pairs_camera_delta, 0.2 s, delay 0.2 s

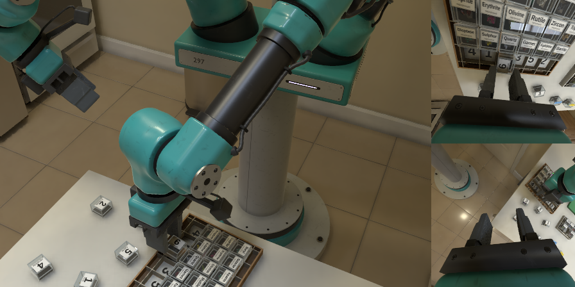R -224 -83 827, 64 59 50, 33 37 -87, 48. L -85 151 791, 0 80 59, -52 51 -69, 27. Camera 1488, 0 -74 -67

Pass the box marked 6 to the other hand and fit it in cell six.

L: position x=+2 y=+2 z=+2 grip=-27
